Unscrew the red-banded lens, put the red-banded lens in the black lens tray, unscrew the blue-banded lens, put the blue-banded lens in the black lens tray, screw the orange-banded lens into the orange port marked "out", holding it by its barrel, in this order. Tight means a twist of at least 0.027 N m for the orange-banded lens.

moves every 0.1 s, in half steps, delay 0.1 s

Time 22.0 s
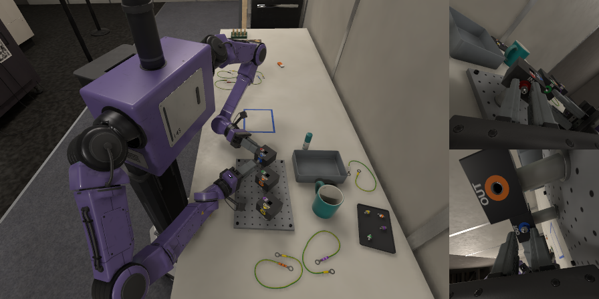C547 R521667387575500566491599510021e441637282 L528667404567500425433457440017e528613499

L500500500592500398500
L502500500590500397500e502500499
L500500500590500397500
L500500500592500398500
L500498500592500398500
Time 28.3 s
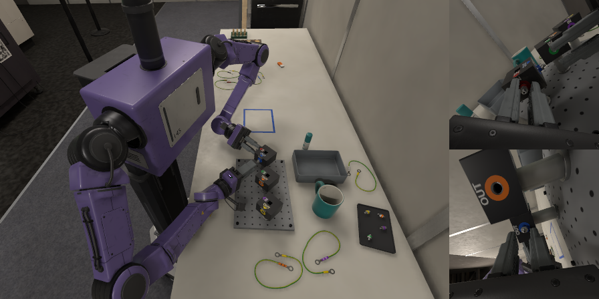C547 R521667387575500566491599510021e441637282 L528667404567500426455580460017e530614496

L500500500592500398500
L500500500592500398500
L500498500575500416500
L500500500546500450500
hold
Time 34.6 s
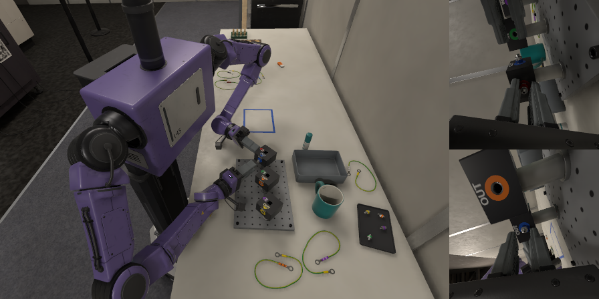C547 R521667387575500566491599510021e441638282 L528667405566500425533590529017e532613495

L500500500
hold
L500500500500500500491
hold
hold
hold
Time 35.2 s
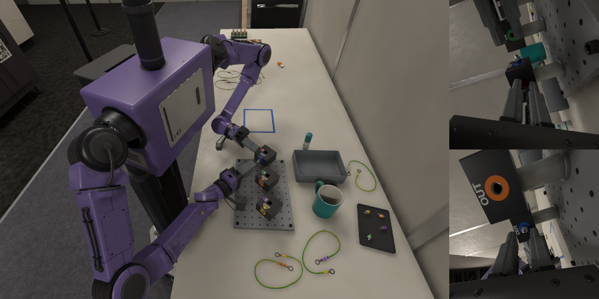C547 R521667387575500566491599510021e441638282 L528667404567500425535588531011e532613495

L500500500483500518500
L498500500454500552500
L498500501425500582500
L498500501413500598500
L498500501408500602500
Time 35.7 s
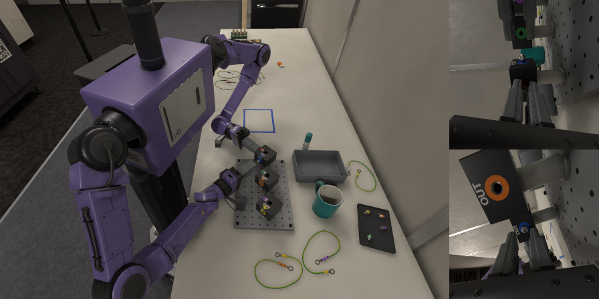C547 R521667387575500566491599510021e441638282 L528667404567500425512599510011e531613496

L498500501408500602500
L498500501408500602500
L498500501408500602500
L497500503408500602500
L497500503408500602500
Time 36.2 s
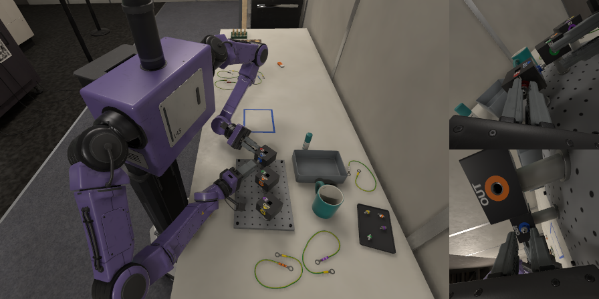C547 R521667387575500566491599510021e441638282 L528667404567500426442563448011e529614497

L497498503408500602500
L497498503408500602500
L497498503408500602500
L497498503408500602500
L497498503408500602500
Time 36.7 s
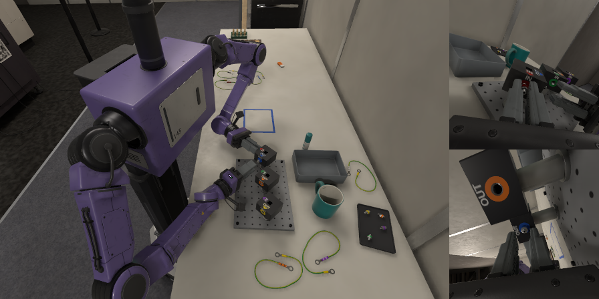C547 R521667387575500566491599510021e441638282 L528667404567500425430465438011e527614499

L497500503408500602500
L497500503408500602500
L497500503408500602500
L497500503425500584500
L497500503454500552500
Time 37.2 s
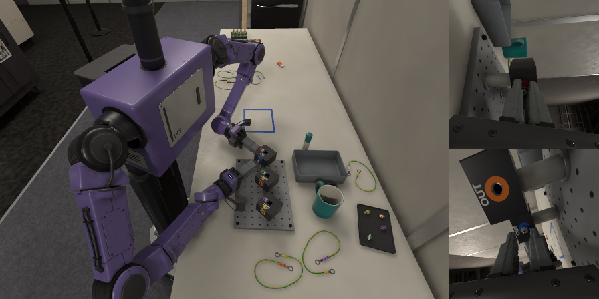C547 R521667387575500566491599510021e441637282 L528667404567500425488401489011e526614500

hold
hold
hold
hold
L497500503500500498510
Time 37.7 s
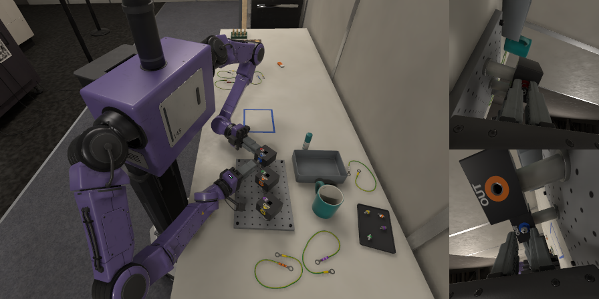C547 R521667387575500566491599510021e441638282 L528667404567500425511401510011e526614500

L497500503500500498506
hold
hold
L500500500517500482500
L500500500546500448500
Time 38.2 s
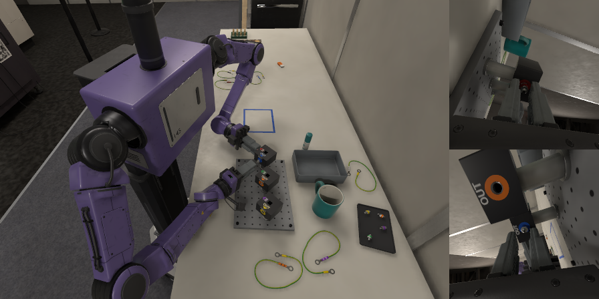C547 R521667387575500566491599510021e441638282 L527667405567499425510401509017e526614500

L500500500575500418500
L500500500587500402500
L500500498592498400500
L500500498592500398500
L500500498592500398500
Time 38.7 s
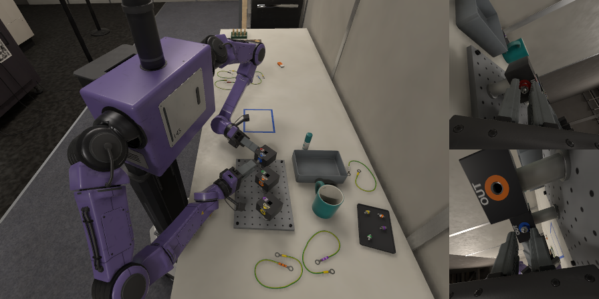C547 R521667387575500566491599510021e441638282 L527667405567500425452424456017e527614499

L500500500591500395500
L500500500591500395500
L500500500592500398500
L500500500592500398500
L500498500592500398500
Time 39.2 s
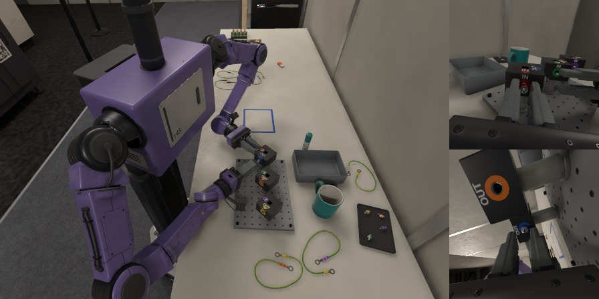C547 R521667387575500566491599510021e441638282 L527667405567500425427519435017e528614498

L500500500592500398500
L500500498592500398500
L500500498592500398500
L500500498592500398500
L502500500592500398500e506500493
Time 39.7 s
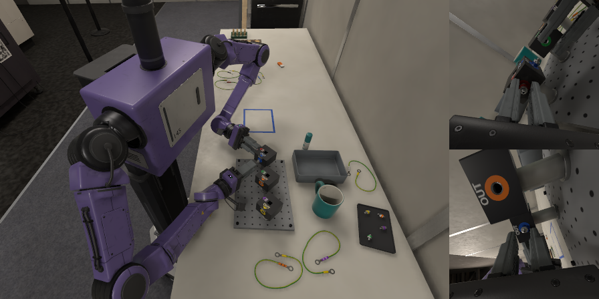C547 R521667387575500566491599510021e441638282 L527667405567500426475594478017e530613496

L500500500592500398500
L500498500575500416500
L500498500546500448500
L500500500
hold
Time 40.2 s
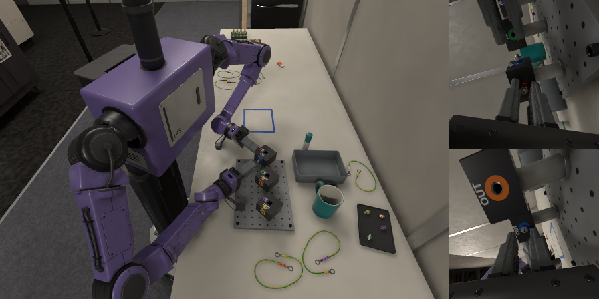C547 R521667387575500566491599510021e441638282 L528667405567500426534589531017e532613495

hold
hold
L500500500500500500491
hold
hold
hold
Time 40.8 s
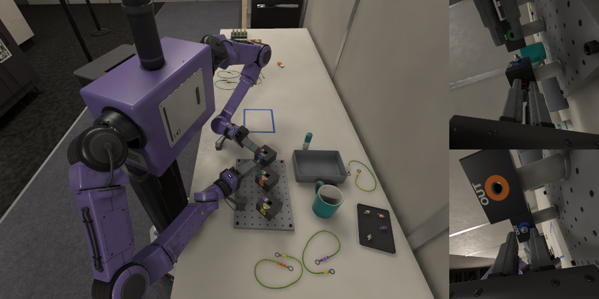C547 R521667387575500566491599510021e441638282 L528667405567500426535588532011e532613495

L500500500483500518500
L500500500454500552500
L500500500425500582500
L500500500411500597500
L500500500408500602500
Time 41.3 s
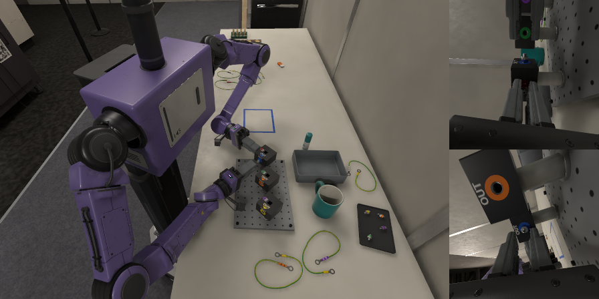C547 R521667387575500566491599510021e441638282 L528667405567500426504600504011e531613495

L500500502408502602500
L498500501408502602500
L498500501408500602500
L498500501408500602500
L498500501408500602500
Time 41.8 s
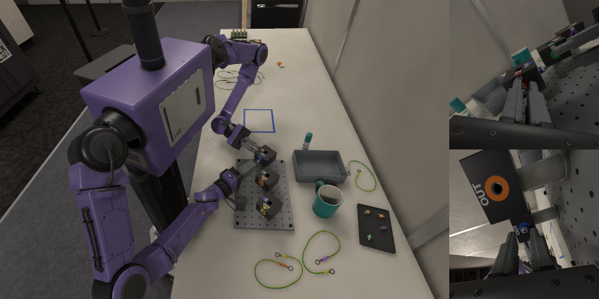C547 R521667387575500566491599510021e441638282 L527667405567500425438555444011e529614498

L498500501408500602500
L498500501410500603500
L498500501410500603500
L498500501408500602500
L498500501407500604500
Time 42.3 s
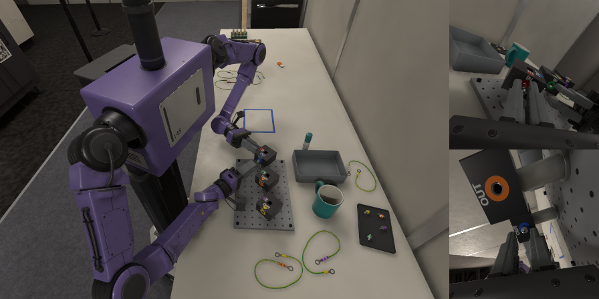C547 R521667387575500566491599510021e441638282 L527667405567500426433456440011e527614499

L498500501407500604500
L498500501408502602500
L498500501408500602500
L500500502425500584500
L500500500454500552500
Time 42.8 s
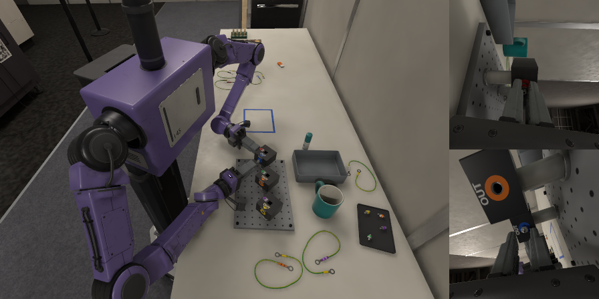C547 R521667387575500566491599510021e441638282 L527667405567500425495400496011e526614500

hold
hold
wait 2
L497500505
L497498512
L517488531503500497500
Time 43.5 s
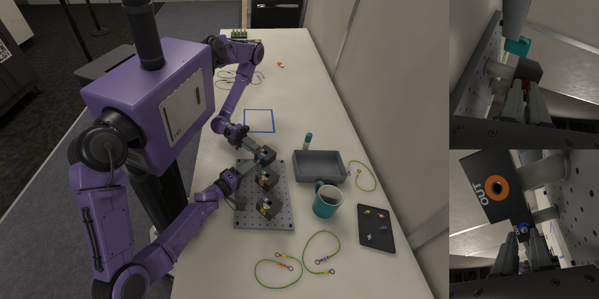C547 R521667387575500566491599510021e441638282 L527667405567500425510401510011e526614500

L545476549508500492500
L582464552518502480500
L608454544527504468500
L626448526536510456500
L628444508540516448500
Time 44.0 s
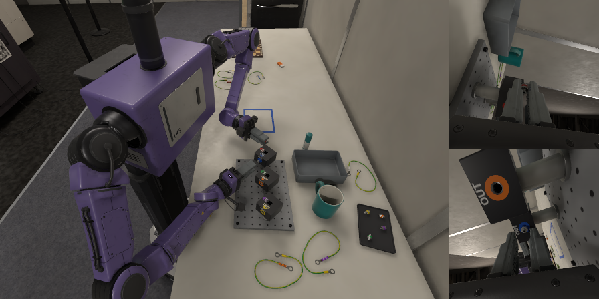C547 R521667387575500566491599510021e441638282 L539662414566500425500400501011e520600508

L627446487544524441500
L623448471545530435500
L617454455544532431500
L611462444545534429500
L605472430545534429500
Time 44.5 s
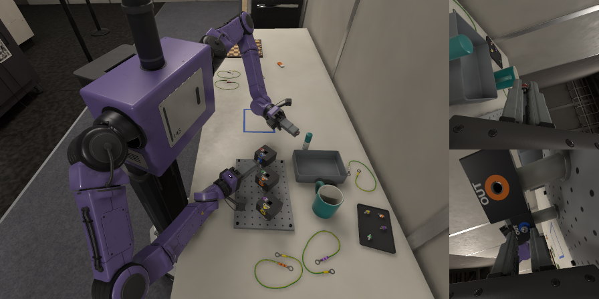C547 R521667387575500566491599510021e441638282 L566651411551499414455414475011e514591512

L599484420544534431500
L591496412545532435500
L581506407546530440500e574530443
L574512405547526446500e574526436
L566520403549524455500e576514427
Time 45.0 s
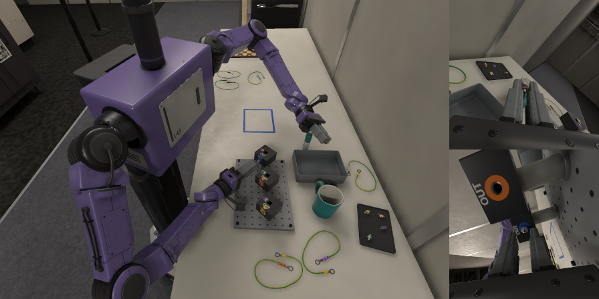C547 R521667387575500566491599510021e441638282 L587647394529510405414459470011e528597503

L561526398551522461500
L559532391553522468500
L556536384554520475500
L553540381556518481500
L549542380554514489500
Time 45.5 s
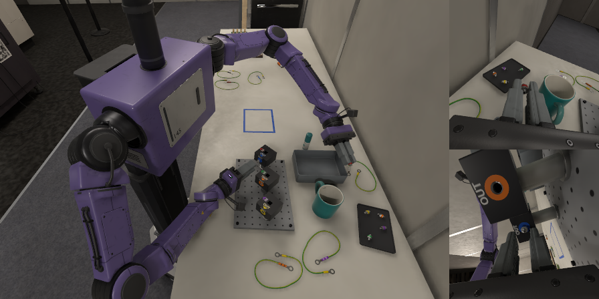C547 R521667387575500566491599510021e441638282 L601653372518538409402496478011e547595482

L545544381552510497500
L540546382548504506500
L533550385543500511500
L526558397534498511500
L516564413527498509500
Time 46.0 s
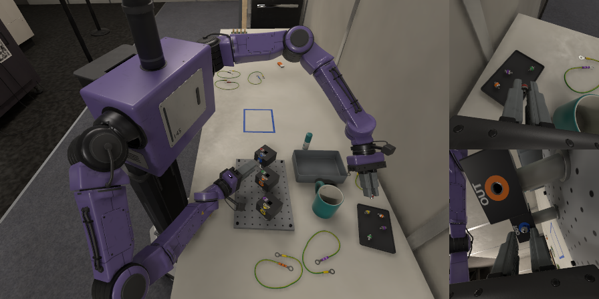C547 R521667387575500566491599510021e441638282 L611663346512568427401503486011e556582440

L505558441517498506500
L498546467
L495528486
hold
hold
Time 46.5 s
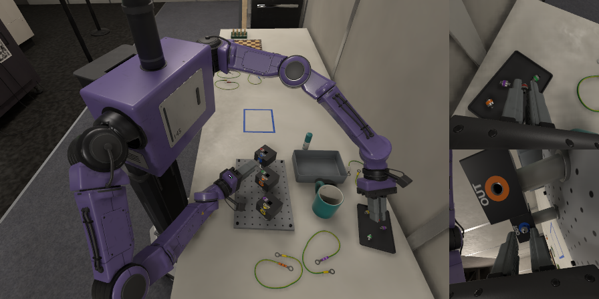C547 R521667387575500566491599510021e441638282 L614674335510577436401500485011e551594418

hold
hold
hold
L497520497
L495538497
L495552495
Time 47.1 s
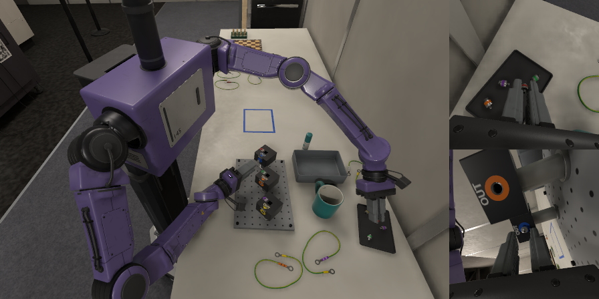C547 R521667387575500566491599510021e441638282 L614675334510577436401500485011e551595418

L497546495
L499536498
L498522500
L500512502
hold
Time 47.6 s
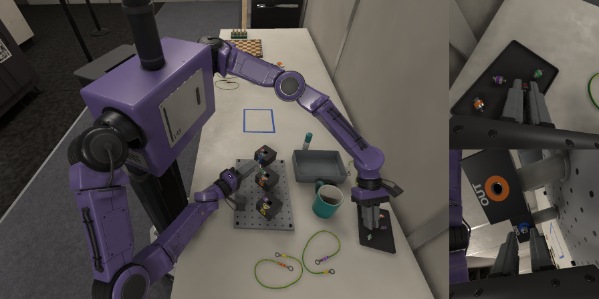C547 R521667387575500566491599510021e441638282 L613684333510577436401500485011e549604415

hold
hold
L500500500500500500510
L500500500500500500506
hold
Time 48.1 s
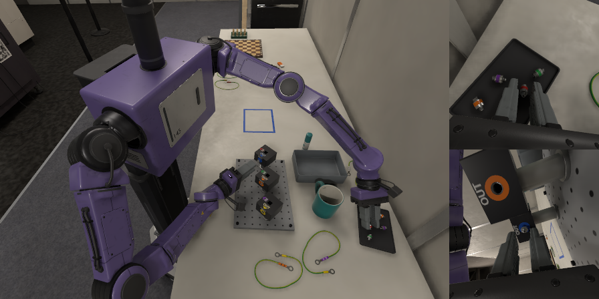C547 R521667387575500566491599510021e441638282 L613684334510577436401500485021e548604415

hold
hold
hold
R507500506 L500498500
R518500517 L500492500
R529500524 L500478500
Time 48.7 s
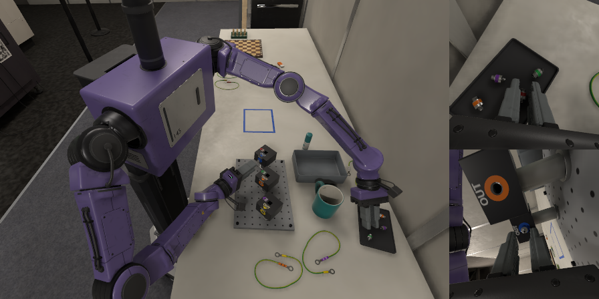C547 R522667387575500566491599510021e441638282 L613684334510577436401500485017e548604415

R530500526 L502456500
R525500523 L502424499
R516500517 L502390499500498500500
R510500509 L500368498
L500360498e504394526
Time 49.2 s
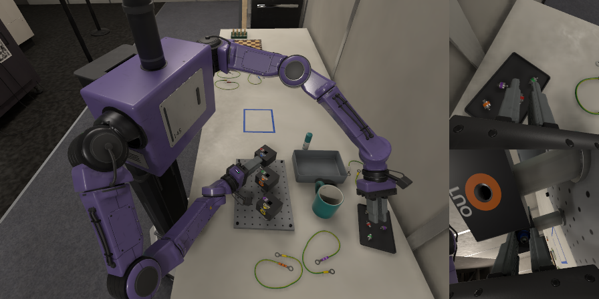C547 R527667392575500566491599510021e445641287 L613670333511576436401500484017e551592418

L498378501
L497408503500502500500
L497444503
L498474501
hold
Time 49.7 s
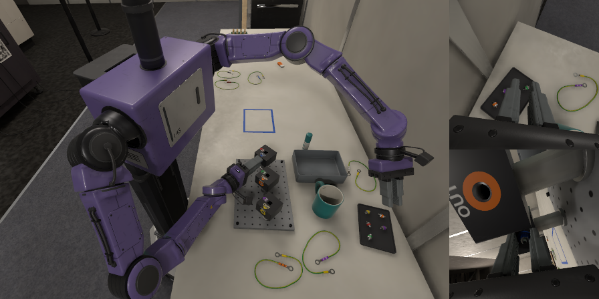C547 R527667393575500566491599510021e446641287 L613648334511576436401501484017e551574423

hold
hold
R500500500500500500488
hold
hold
hold
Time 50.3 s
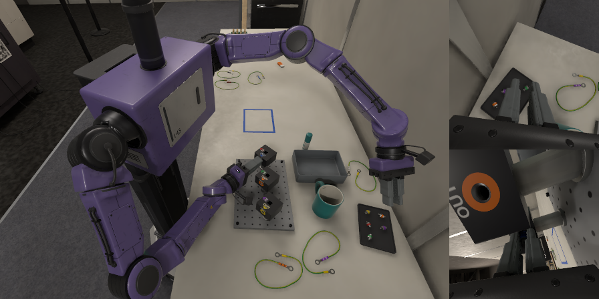C547 R527667392575500566491599510011e446641287 L613648334510576436401500484017e551574423

R500500500482500483497
R498500500448500454500
R498500500417500427500e505496497
R498500500402500413500
R499500498399500410500
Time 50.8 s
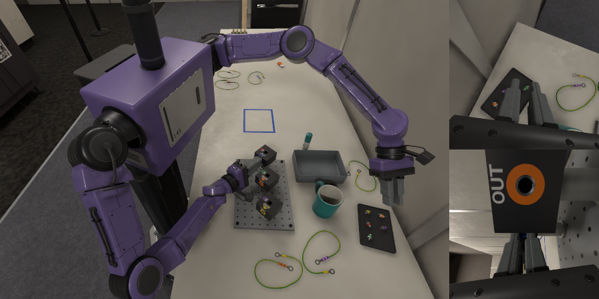C547 R527667392575500566519596478011e447640287 L613648334510576436401500484017e551574423

R499500498398500408500
R499500498398500408500
R499500498396500407500
R497500497395500409500
R497500497397500410500
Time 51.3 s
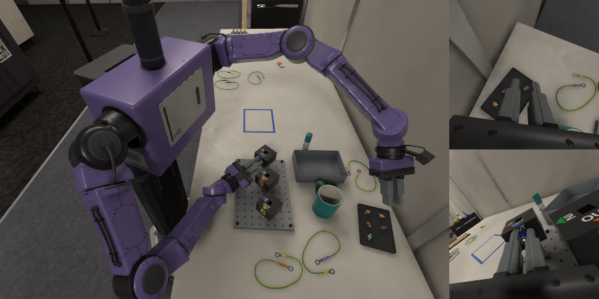C547 R527667392575500566565523427011e450638286 L613648334510576436401500484017e551574423

R497500497398500408500
R497500497398500408500
R497500497398500408500
R497500495397500410500
R497500495395500409500
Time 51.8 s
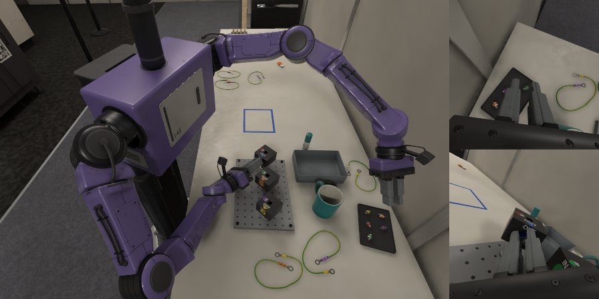C547 R527667393575500566545427448011e455635285 L613648334510576436401500484017e551574423

R497500495396500407500
R497500495398500408500
R497500495398500408500
R499500496416500425500
R499498496448500454500
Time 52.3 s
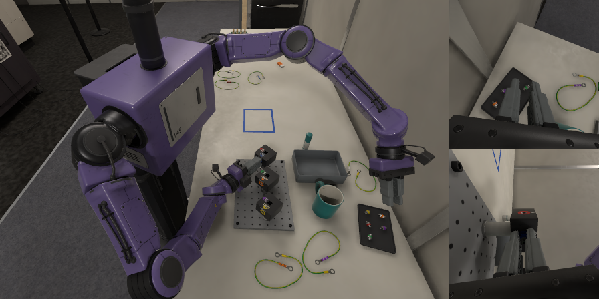C547 R527667392575500566481404521011e460631285 L613648334510576436401500484017e551574423

hold
hold
hold
hold
R499498496502500500506
hold
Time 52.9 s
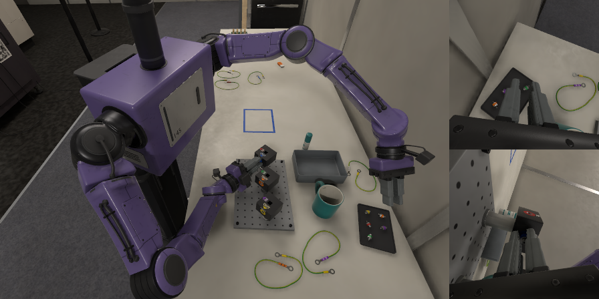C547 R527667392575500567468412535011e463629285 L613648334510576436401500484017e551574423

hold
R498500501
R500500502518500517500
R500500502552500546500
R500500502583500573500
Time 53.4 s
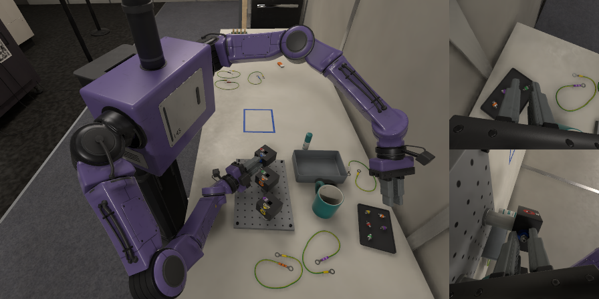C547 R527667392575500567470410533017e462629284 L613648334510576436401500484017e551574423

R500500500598500587500
R500500500600500592500
R500500500602500592500
R500500502602500592500
R500500500605500591500
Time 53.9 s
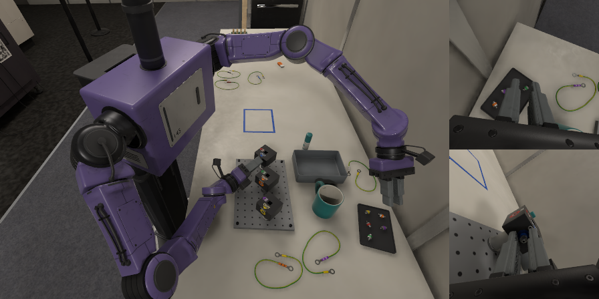C547 R527667392575500567530411467017e457633284 L613648334510576436401500484017e551574423

R500500500603500590500
R500500500602500592500
R500500500602500592500
R500500500602500592500
R500500500602502592500
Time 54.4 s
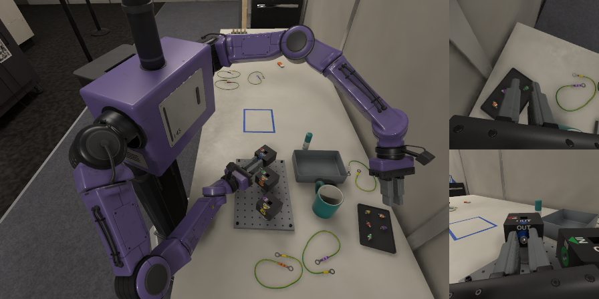C547 R527667392574500567567494426017e451637285 L613648334510576436401500484017e551574423

R500500500602502592500
R500500500604502593500
R500500500605500591500
R500502500603500590500
R500500500603500590500
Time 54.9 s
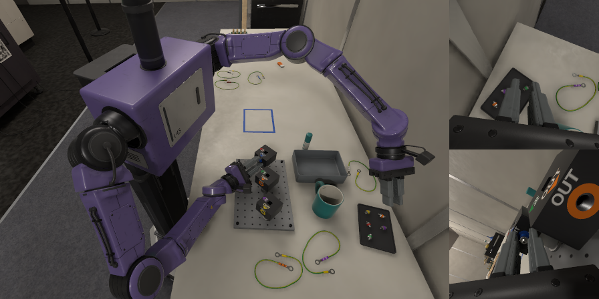C547 R527667392575500566536584459017e447640286 L613648334510576436401500484017e551574423

R500500500584500575500
R500500500552500546500
hold
hold
hold
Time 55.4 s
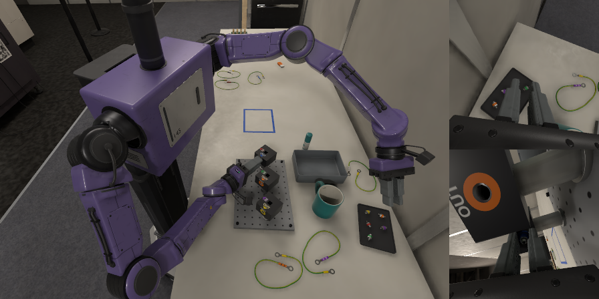C547 R527667392575500566491599511017e445641287 L613648334510576436401500484017e551574423

hold
R500500500498500500491
hold
R500500500500500500500
hold
R500500500482500483500
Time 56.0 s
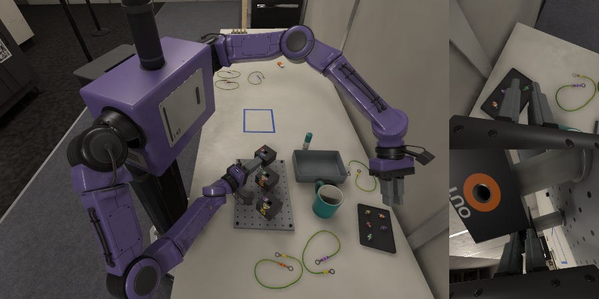C547 R527667392575500566491599510011e445641287 L613648334510576436401500484017e551574423

R500500500448500454500
R498500500417500427500
R498500500402500413500
R498500500399500410500
R498500500398500408500
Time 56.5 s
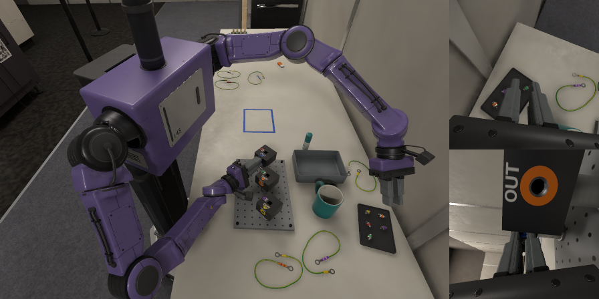C547 R527667392575500566526592471011e446640287 L613648334510576436401500484017e551574423

R498500500398500408500
R498500500396500407500
R499502498395500409500
R499502498397500410500
R497502497397500410500e527482492
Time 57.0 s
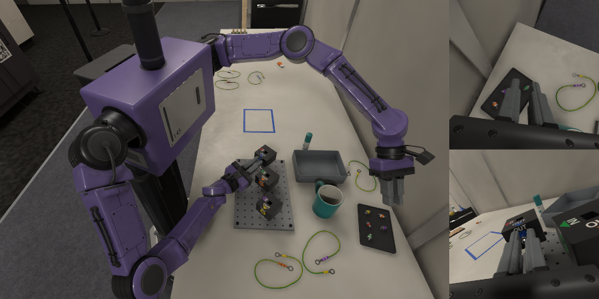C547 R527667392575500566566512426011e450638286 L613648334510576436401500484017e551574423

R497502497398500408500
R499502498396500407500
R499500498397500410500
R499500498397500410500
R499500498397500410500
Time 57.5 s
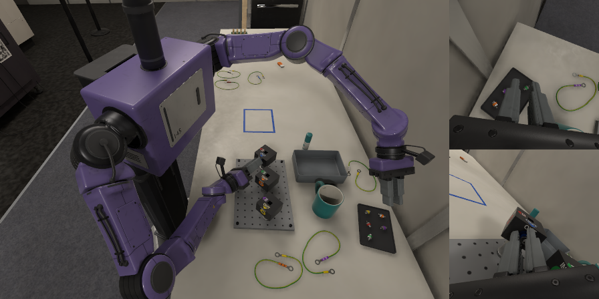C547 R527667392575500566540420454011e456634285 L613648334510576436401500484017e551574423

R499500498396500407500
R499500498396500407500
R499500498414500424500
R499500498449500456500
R499500498480500482500
